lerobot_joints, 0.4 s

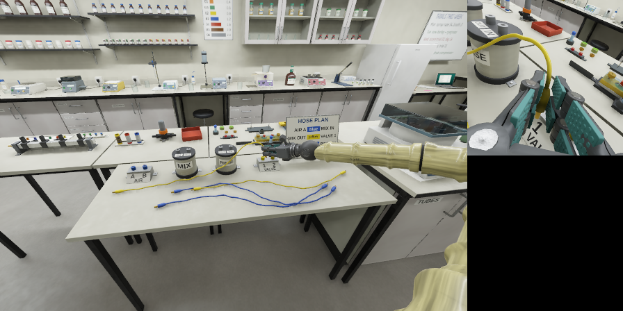R joints 138 75 27 107 104 4 -6, 821 -471 133, 84 40 -38, 42 -91 -2, 14. Torso joints 571. Base. Head -20 32. Camera 134 -34 601, 79 -29 -53, -35 -94 0
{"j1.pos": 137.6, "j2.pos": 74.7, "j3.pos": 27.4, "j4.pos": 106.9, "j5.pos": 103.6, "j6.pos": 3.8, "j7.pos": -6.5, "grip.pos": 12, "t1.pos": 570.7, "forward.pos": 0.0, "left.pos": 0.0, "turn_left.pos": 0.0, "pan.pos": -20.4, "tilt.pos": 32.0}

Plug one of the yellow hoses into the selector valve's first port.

{"j1.pos": 137.2, "j2.pos": 67.1, "j3.pos": 15.7, "j4.pos": 107.2, "j5.pos": 114.7, "j6.pos": -26.9, "j7.pos": -12.5, "grip.pos": 0, "t1.pos": 569.5, "forward.pos": 0.0, "left.pos": 0.0, "turn_left.pos": 0.0, "pan.pos": -20.3, "tilt.pos": 32.1}
